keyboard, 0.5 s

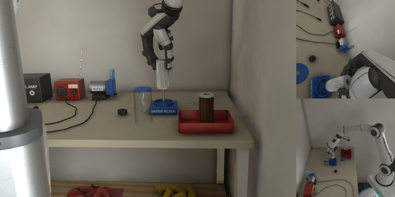R 43 157 1069, 20 97 16, -64 0 76, 35, tips 21 38 176, 33 94 178, 9 94 177, -15 61 79, -31 59 72. Camera 1131, -1 25 97, 100 4 0

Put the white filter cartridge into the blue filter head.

> f47 x15
